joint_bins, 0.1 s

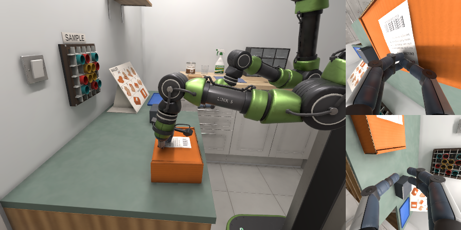R joints -11 -22 132 -2 -94 9, 453 -174 997, 83 2 -56, 56 1 83, 17, tips 0 -18 146, 12 16 146, -12 16 147. L joints -15 19 79 -3 -85 -91, 589 10 910, 0 -62 -79, 34 74 -58, 0, tips 0 0 143, 12 -7 146, -12 -6 146. Torso joints 720. Base. Camera 570 578 1240, -1 -93 -38, -100 -1 3

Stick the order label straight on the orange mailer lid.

128 128 128 128 128 128 34 128 128 128 128 128 128 128 128 128 127 126 135 127 123 130 0 128 128 128 128 128 128 128 128 128 128 128 128 128
